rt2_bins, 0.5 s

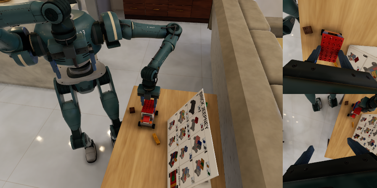R 414 13 506, 0 0 -100, 0 100 0, 110. L 317 314 118, 1 -1 -100, 54 84 0, 57. Base. Camera 1013 58 929, -68 21 -70, 32 95 -3

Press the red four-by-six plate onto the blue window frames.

0 128 128 128 128 128 128 0 129 127 137 128 128 128 147 128 128 128
